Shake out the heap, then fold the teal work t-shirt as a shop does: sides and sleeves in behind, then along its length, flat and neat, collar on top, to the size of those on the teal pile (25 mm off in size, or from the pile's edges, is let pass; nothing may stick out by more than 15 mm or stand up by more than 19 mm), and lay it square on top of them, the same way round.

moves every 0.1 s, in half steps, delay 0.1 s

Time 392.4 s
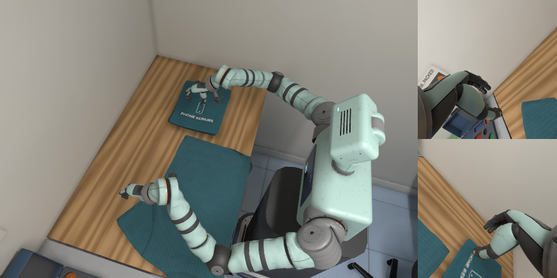C556 R503738462492600502404492528044t513511605i518567605m503568605e589726484 L455738351482598502595518474044t513489605i518432605m504432605e527744303

R502548499e499536511 L501548498e495554504
R502546499e497538509 L502546499e495552504
R502538499e494536508 L502540499e492548507
R501534498e492532509 L502536499e492546507
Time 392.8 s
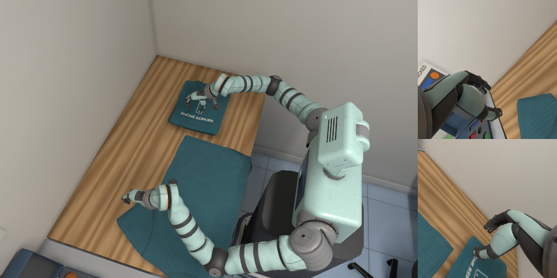C556 R502749462492600502404492528044t513511605i518567605m503568605e589734487 L454749351482598501595518474044t513489605i518432605m504432605e526756304

R502534499499500498500e492532509 L502534499e489544505
R502536499e492534509 L504536499499500498500e489546505
R501536498e492536509 L501536498e489548505
R501536498e495536510 L502536499e489550505
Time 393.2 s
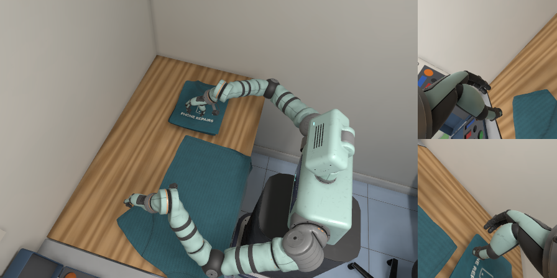C556 R502758462493600502404493528044t513511605i518567605m503568605e588742489 L454758351483599501595517474044t513489605i518432605m504432605e524767305

R502536499e493536510 L502536499e489550505
R502538499e493538510 L501538498e489552505
R501536498e493536510 L501536498e488552508
R501536498e493536510 L502538499e488552508
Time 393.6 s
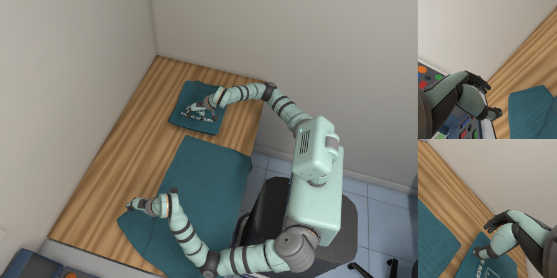C556 R502767462493600502404493528044t513511605i518567605m503568605e588750492 L454768351483599501595517474044t513489605i518432605m504432605e521779306

R502538499e493538510 L504540499e487552506
R504536499e493536510 L503536497e485552506
R504536499e491536511 L501534498e484552509
R501538498e491536511 L502538499e484554511
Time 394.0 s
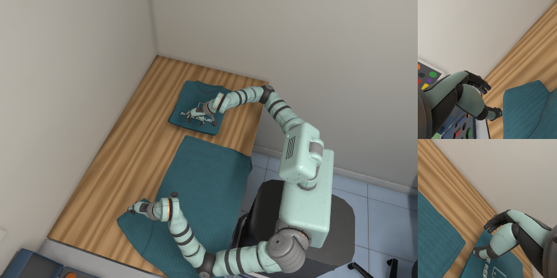C556 R502776462493600502404493528044t513511605i518567605m503568605e587757495 L454777351483599501595517474044t513489605i518432605m504432605e518791308

R501538498e491536511 L502538499e484554511
R502536499e491534511 L502536499e484554511
R502534499e491534511 L503534497e483552511
R504534499e491534511 L504536499e483554511
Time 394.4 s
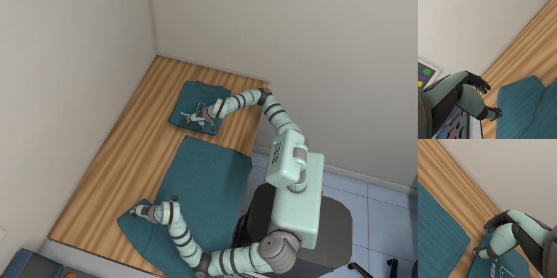C556 R503783462493600502404492528044t513511605i518567605m503568605e586763497 L454783351482598501595518475044t513489605i518432605m504432605e516800309

R491520496e493516496 L494504493
L496502495500500500500
hold
hold
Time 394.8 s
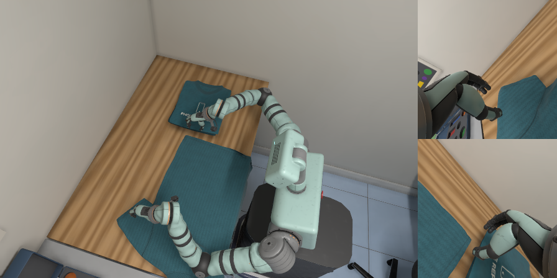C556 R502783462493600502404493528044t513511605i518567605m503568605e586763497 L454783351482598501595517474044t513489605i518432605m504432605e515801310

hold
Le498494486
Le489474447
Le479450414
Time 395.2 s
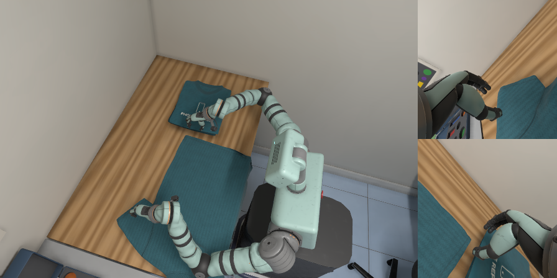C556 R502784462493600502404493528044t513511605i518567605m503568605e586763497 L454784351482598501595517474044t513489605i518432605m504432605e514798305

Le481432408
Le485422415
Le489416426
L502498499e493412440
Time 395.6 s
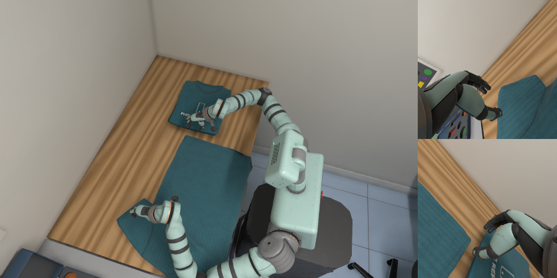C556 R502783462493600502404493528044t513511605i518567605m503568605e586763497 L454784351482598500595517474044t513489605i518432605m504432605e511782286

Le498410451
Le501410460
Le502414470
Le503420482
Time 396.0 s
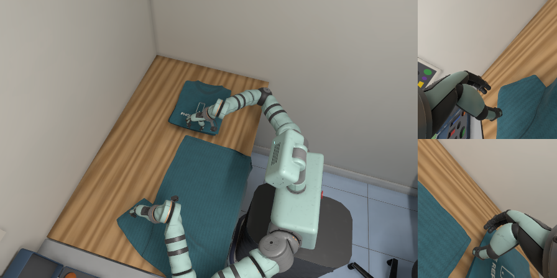C556 R502783462493600502404493528044t513511605i518567605m503568605e586763497 L454784351482598501595517474044t513489605i518432605m504432605e511762276

Le503444491
hold
hold
hold
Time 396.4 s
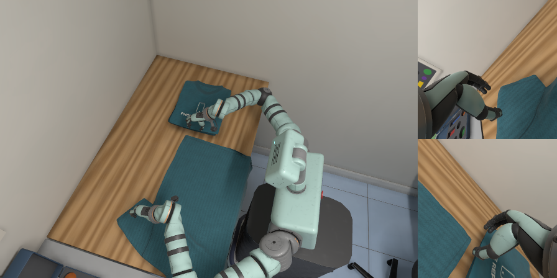C556 R502783462493600502404493528044t513511605i518567605m503568605e586763497 L454784351482598501595517474044t513489605i518432605m504432605e511754275

R490520503499500498500 L467518508500500494500
R481542508498500494500 L432540516500502487500
R476550509498500494500 L420550519500502485500
R476550509498500494500 L421550521498502486500
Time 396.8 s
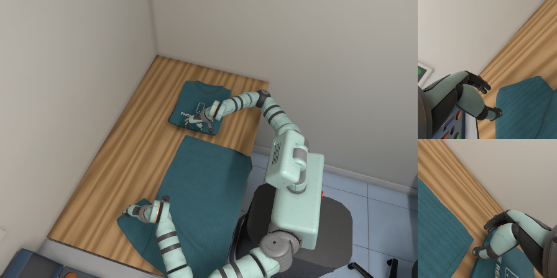C556 R499791463496600501404496528044t513511605i518567605m503568605e584767496 L442791354491600501596509474044t513489605i518432605m504432605e507759283

R478548509498500494500 L423548521498502486500
R479546508499500496500 L428546517499502488500
R488544503 L457544511500502494500
R498540501 L488544503
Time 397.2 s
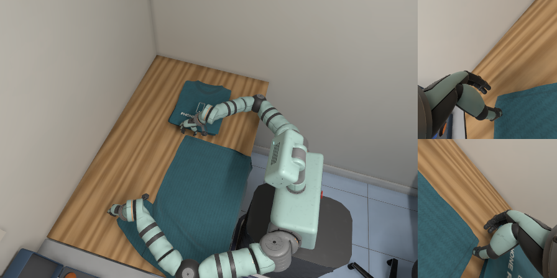C556 R494802465500600500404500528044t513511605i518567605m503568605e581774493 L428802358501600500596499472044t513489605i518432605m504432605e503764298

R503538497 L501542498
R503536497500500500500 L504536499
R502522499 L504522499
L502506499
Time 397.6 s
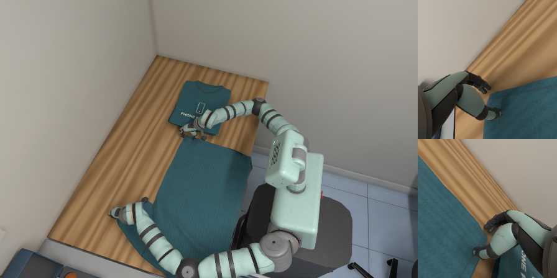C556 R494810465500600500404500528044t513511605i518567605m503568605e582778493 L428810357500600500596500472044t513489605i518432605m504432605e504768298

hold
hold
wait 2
R501496498 L503496497
R503496497 L503494497
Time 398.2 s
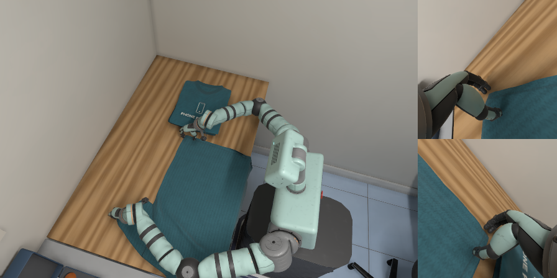C556 R494810465500600500404500528044t513511605i518567605m503568605e582778493 L428810357500600500596500472044t513489605i518432605m504432605e504768298

hold
L504496499
hold
hold
R501502498 L502502499
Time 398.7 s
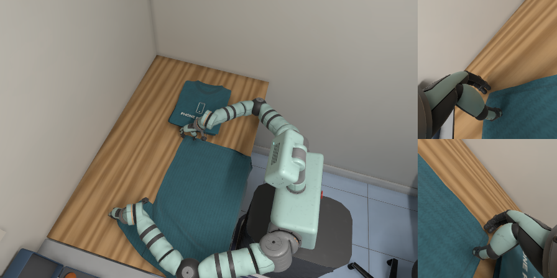C556 R494810464500600500404500528044t513511605i518567605m503568605e582778493 L428810357500600500596500472044t513489605i518432605m504432605e504768298

R501506498 L502506499
R500506500 L502508499
R500506500 L502508499
R502508499 L502508499
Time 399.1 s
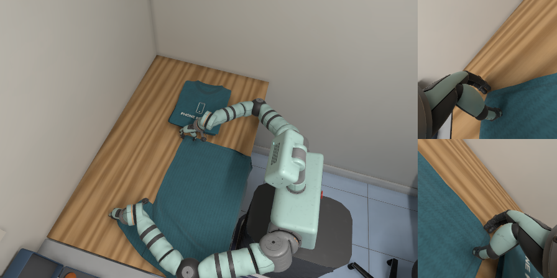C556 R494812464500600500404500528044t513511605i518567605m503568605e582779493 L427812357500600500596500472044t513489605i518432605m504432605e504769298

R502508499 L502506499
L502502499
L502502499
Rt500499500 L502502499
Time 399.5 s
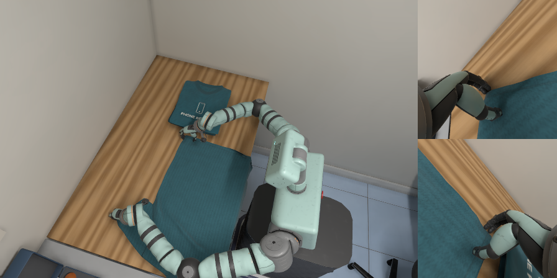C556 R494813464500600500404500528043t513512604i518567605m503568605e582779492 L428813357500600501596500472044t513489604i518432605m504432605e504770299

hold
Rt499500500i500499500m500499500 Lt500499500i500501500m500501500
Rt500506499i500496499m500497499 Lt500493500i500504500m500502500
R501504498t501517497i500489498m500494498 L502504499t501482497i499511498m500506499
Rt502529493i499481496m500490498 Lt502470492i499519496m500510498
Rt503536488i499478494m500488497 Lt503464486i499523493m500514496
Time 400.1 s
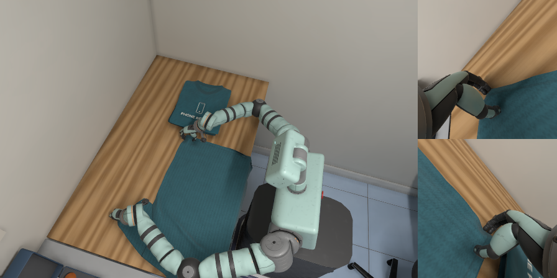C556 R494813464500600500404500528022t514524602i517556604m503562604e582779492 L428813357500600500596500472021t514474602i517443604m504438604e504770299

Rt503528488i499482494m500488497 Lt503472488i500519494m500513497
Rt502518492i500486495m500489498 Li500514495m500511498
Rt502518491i500485494m500491498 Lt502483491i500515494m500507499
Rt503519490i500483493m501492498 Lt502482491i499517494m500507499
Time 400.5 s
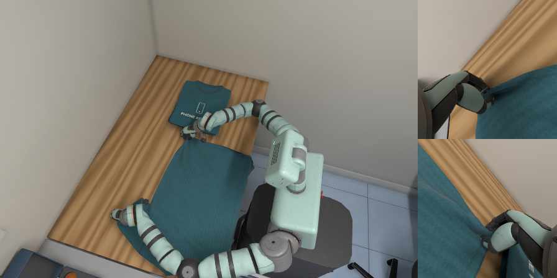C556 R494814464500600500404500528002t514537600i517550603m503552603e583780492 L427814357500600500596500472000t514462599i517450603m504449602e504770298

Rt502520489i500482493m501491498 Lt502481490i499518493m500507499
R500496500t503521488i500481492 L502494499t503480489i500519492m500508498
R500490500t502522488i499480492m500491497 L500488500t504478488i502520491m501508497
R500486500t502524487m500490496 L498480501t504477487i503521491m501508497
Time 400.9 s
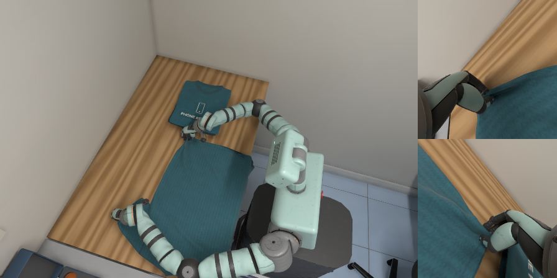C556 R494813465500600500404500528001t515536601i520549604m504550604e582779492 L427813357500600500596500472000t513462600i513450604m503452603e504769298

R500484500i497480491m500490496 L500478500m501508497
R502482499t504525486i500478490m500490496 L501478498i502522490m500509496
R502482499m500490496 L500478500t503476486m500509496
R500486500t504526485m500489495 L500484500i500523489m500509496
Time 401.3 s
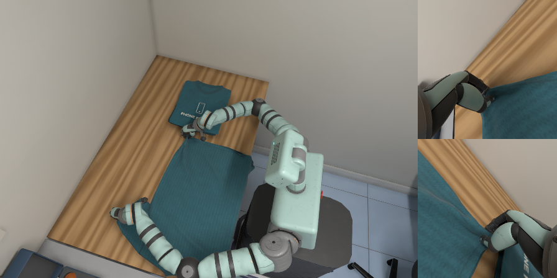C556 R494810464500600500404500528000t514536602i517549605m503549604e582778493 L427808357500600501596500472000t515462601i517450605m503453604e503768299

Ri499477488 Lt502476486
Rt503527484m501489495 L502496499t502476486m501509496
L502496499i498524488
Lt501475485m501509496
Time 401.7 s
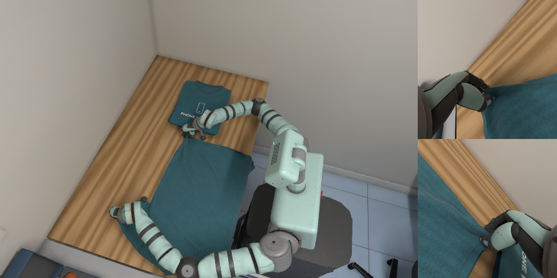C556 R493809465500600500404500528000t514536602i518549605m502548604e582777493 L426808358500600501596500472000t516461601i518450605m504454603e503767299

Lt501475485i498525488
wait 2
R500498500 L500496500t501474484i498526487m499509495
R487498504 L488496503502500506500
R473498506 L478496504503500512500
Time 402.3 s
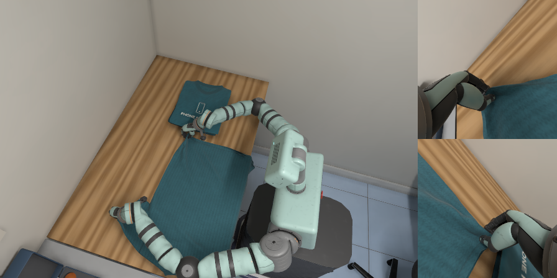C556 R493809465500600500404500528000t514536602i518549605m503548605e581778492 L426808358499600501596501472000t516461601i518449606m503455604e503767300

R469500507 L474496505504500513500m501508496
R469498509 L473494506504500513500i498527486
R469498509 L474492505505500515500
R469498509 L474494505505500515500
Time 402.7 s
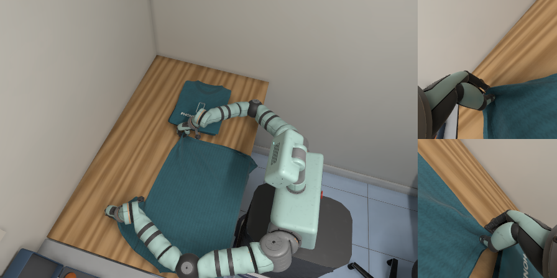C556 R486810467500600500404500528000t514536602i518549605m503548605e577778490 L420807359491600503596509472000t516460602i518449606m503457603e503768302

R469498507 L474494505504498513500e497498524
R467498510 L475494507505498515500
R467496510 L475490507507500523500
R469496509 L474488505508500529500
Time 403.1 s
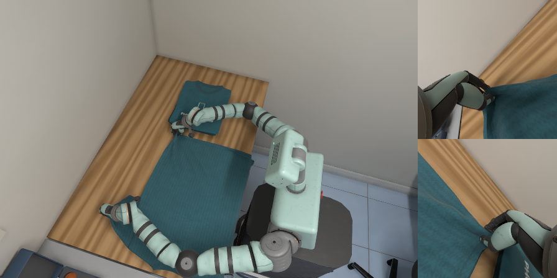C556 R478810469500600500404501528000t514536602i518549605m503548605e570778486 L412806361478597507594523473000t516460602i518449606m503457603e503769305

R469496509 L476486505509500531500
R469496507 L476488505509500531500
R469496509 L474488505510500533500
R469498509 L474488505510500533500
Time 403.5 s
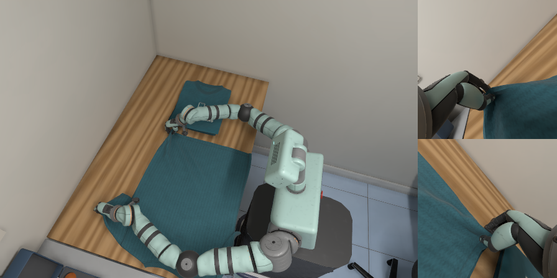C556 R470810471501600500404501528000t514536602i518549605m503548605e564778482 L405804363457589513586545475000t516460601i518449606m503457603e503773305

R469496509 L477488507509500531500
R473496508 L479490506508500527500
R485496505 L490494503505500517500
R498496501
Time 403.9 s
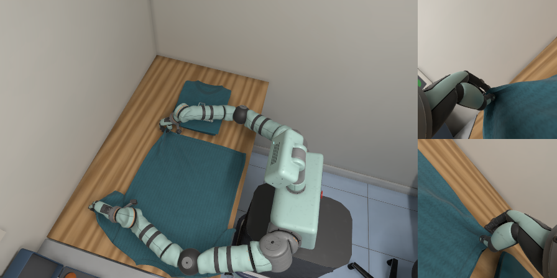C556 R464810473500600500404501528000t514536602i518549605m503548605e559777478 L399802365440578518575563479000t516460601i518449606m503457603e504778309

L503494497
R504496499
hold
hold
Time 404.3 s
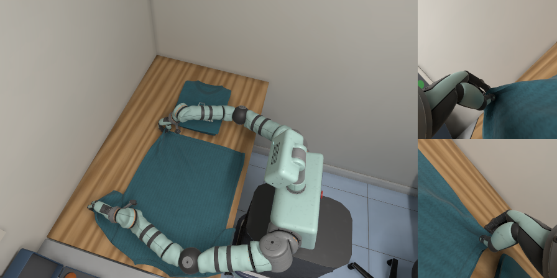C556 R464810473500600500404500528000t514536602i518549605m503548605e559777478 L399802365438576519573564479000t516460601i518449606m503457603e505778309

R507496496501500502500 L508502498499500498500
R513494494501500504500 L513504496
R513490496502500506500 L523488493499500498500
R512486497502500506500 L531466491499500496500
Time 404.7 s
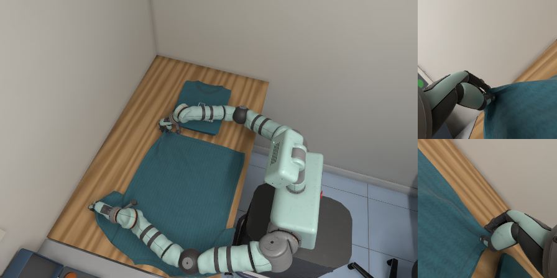C556 R464810473499600500404499528000t514536602i518549605m503548605e561777479 L400803364439577518574564479000t516460601i518449606m503457603e505779308

R513484496501500504500 L536454489499500496500
R513484496501500504500 L540450488499500496500e501476460
R512484497502500506500 L540450488499500496500e501474462
R513484496502500506500 L540450488499500496500
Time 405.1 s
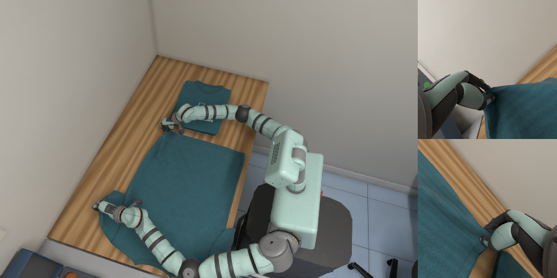C556 R467807472494600502404494528000t514536602i518549605m503548605e564777482 L408793362441579517576561478000t516460601i518449606m503457603e506775296

R513484496501500504500 L542454488499500496500
R513484496501500504500 L542454488499500496500t501474484
R513484496499500504500 L544456487499502496500
R515486495500500506500 L546458486499502496500i498528486
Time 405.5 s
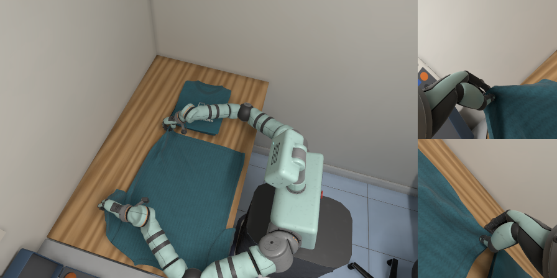C556 R469804472491600503405490528000t514536602i518549605m503548605e567777484 L417783359443581517578559478000t516460601i518449606m503457603e507771287

R515486495502500506500 L548458486499500496500m501508496
R515486495501500504500 L552460485499500496500
R517486495501500504500 L554462484501500496500t502474483e509476468
R517488495501500504500 L557466481498500494500i498529486
